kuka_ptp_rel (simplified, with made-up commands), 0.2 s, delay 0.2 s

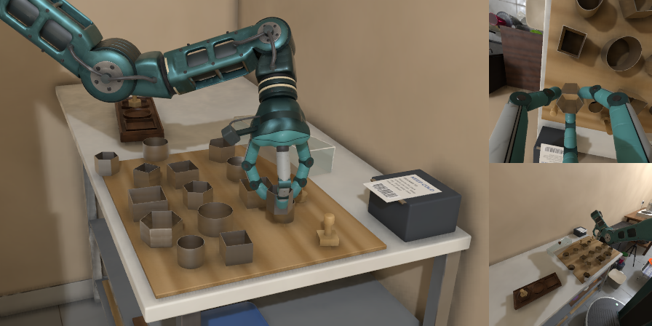R joints 68 43 65 -43 -98 -104, 206 -529 100, -1 -6 -100, 89 45 -4, 34, tips 0 -26 152, 22 13 152, -21 12 152. Torso joints 667. Camera -629 -808 541, 85 35 -40, 39 -92 2

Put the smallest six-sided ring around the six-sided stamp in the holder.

PTP_REL {A1 -4.52, A2 0.84, A3 -0.09, A4 0.24, A5 0.27, A6 -1.38}
GRIP(19.2)
